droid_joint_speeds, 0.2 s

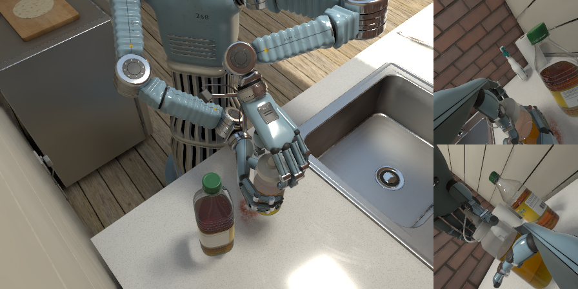R joints 76 -1 -97 74 -30 -63 -154, 516 334 91, 12 99 0, 99 -12 0, 66, tips 16 40 128, 25 123 127, 6 123 127, -11 127 123, -27 138 106. L joints 88 80 -78 124 54 -97 108, 520 307 171, 0 0 -100, -70 -71 0, 80, tips 16 -37 127, 25 -135 128, 7 -134 127, -11 -134 122, -27 -136 106. Torso joints 417. Camera 994 320 867, -58 -17 -80, -24 97 -3

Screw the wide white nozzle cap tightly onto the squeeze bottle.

[0.00, 0.00, 0.00, 0.00, 0.00, 0.00, 0.00, 0.52, 0.000, 0.000, 0.000, 0.000, 0.000, 0.000, 0.000, 0.000, 0.000, 0.000, 0.000, 0.000, 0.000, 0.000, 0.000, 0.00, 0.00, 0.00, 0.00, 0.00, 0.00, 0.00, 0.30, 0.000, 0.016, 0.001, 0.000, 0.017, 0.000, 0.000, 0.016, 0.000, -0.005, 0.016, 0.000, 0.000, 0.013, 0.000, 0.000]
